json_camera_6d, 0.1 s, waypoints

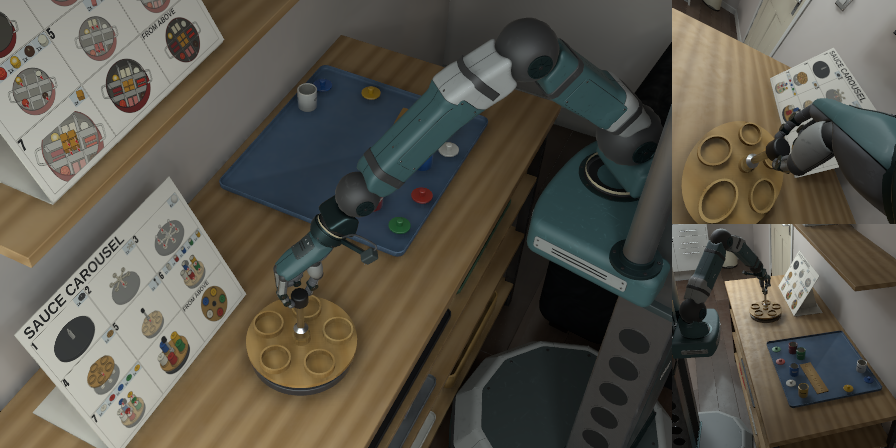R -66 130 1670, 0 69 73, -95 23 -22, 12, tips 6 27 124, 22 64 125, 7 44 70. Base. Camera 1473, 0 -69 -73
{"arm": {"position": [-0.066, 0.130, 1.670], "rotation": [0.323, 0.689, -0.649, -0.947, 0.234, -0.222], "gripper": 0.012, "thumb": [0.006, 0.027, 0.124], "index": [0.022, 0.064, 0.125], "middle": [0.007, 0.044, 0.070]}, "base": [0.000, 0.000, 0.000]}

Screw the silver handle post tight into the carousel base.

{"arm": {"position": [-0.066, 0.129, 1.670], "rotation": [0.316, 0.691, -0.650, -0.949, 0.228, -0.219], "gripper": 0.000, "thumb": [0.019, 0.041, 0.120], "index": [0.018, 0.052, 0.121], "middle": [0.007, 0.044, 0.069]}, "base": [0.000, 0.000, 0.001]}
